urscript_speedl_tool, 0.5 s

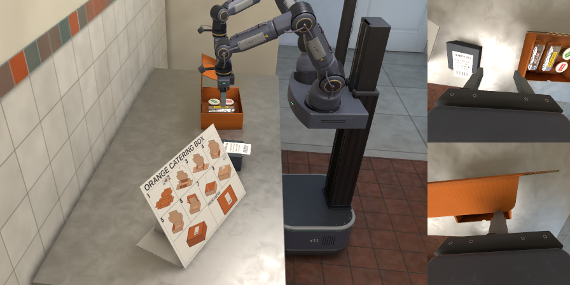R 36 790 1920, 0 100 0, -2 0 100, 0. L 52 822 1571, 1 100 4, -2 -4 100, 69. Base. Camera 1046, 1 55 83, 100 -2 0

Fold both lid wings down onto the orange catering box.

speedl(in_tool([-0.031, 0.164, 0.001, 0.00, 0.00, 0.00]), a=5) # right
rq_move(255) # right
speedl(in_tool([0.084, 0.036, -0.013, -0.18, -0.08, 0.00]), a=5) # left
rq_move(199) # left
set_base([0.000, 0.000, 0.000])
